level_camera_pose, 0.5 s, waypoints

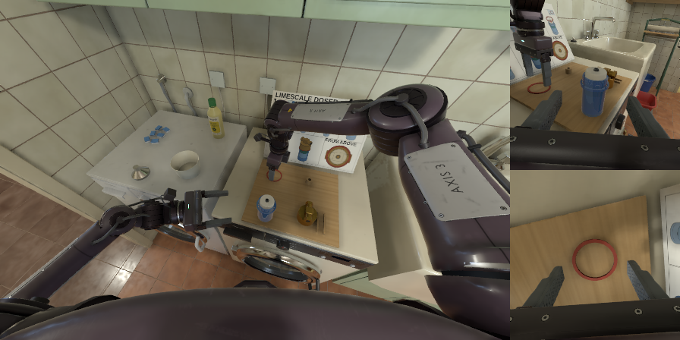R 87 567 457, 0 100 0, 41 0 91, 83. L -90 487 245, 97 14 20, 21 0 -98, 85. Base. Camera 620, 0 78 63, 100 0 0
R522642364500600500541500591083 L477622311597514520521500402085 B500500500

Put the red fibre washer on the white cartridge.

R522649364500600500541500591083 L478622311
